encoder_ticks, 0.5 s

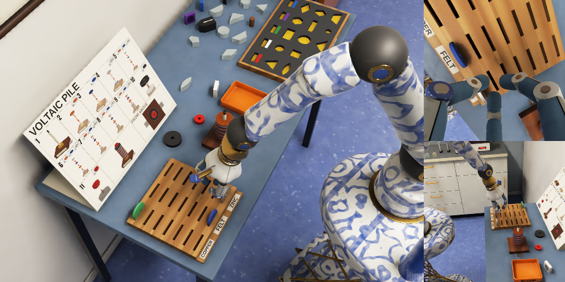R joints -40 26 1 119 -8 19 86, 416 299 101, 23 15 -96, 78 -62 9, 15, tips 0 -15 146, 14 8 146, -13 7 146. Torso joints 570. Base. Camera -32 725 1171, 42 -40 -82, -69 -72 0
1590,2348,2060,3401,1962,2264,3022,15,0,-15,146,14,8,146,-13,7,146,570,0,0,2048

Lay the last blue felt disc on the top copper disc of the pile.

1532,2481,2073,3245,2015,2467,3094,15,0,-15,146,14,8,146,-13,7,146,570,0,0,2048
